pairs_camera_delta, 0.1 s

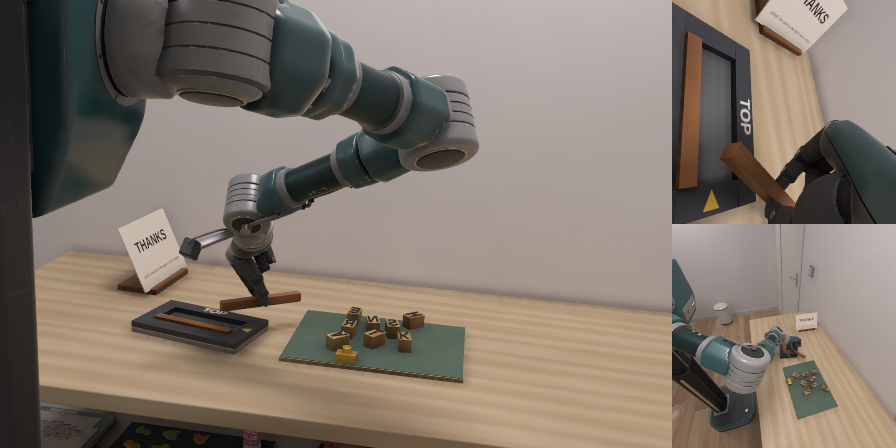R -126 119 1308, 31 85 42, -47 -25 85, 3, tips 15 33 124, 16 58 125, 7 45 63, -10 42 56, -22 42 51. Base. Camera 1363, 5 -97 -25

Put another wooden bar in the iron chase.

position x=-16 y=+0 z=+0 rotation rx=-0.5 ry=+9.2 rz=+2.4 grip=-3 thumb thumb_x=+1 thumb_y=+15 thumb_z=-5 index index_x=+2 index_y=-13 index_z=-5 middle middle_x=+0 middle_y=+0 middle_z=+0 ring ring_x=+0 ring_y=+0 ring_z=+0 little little_x=+1 little_y=-1 little_z=+0 | base forward=+0 left=+0 turn_left=+0.0
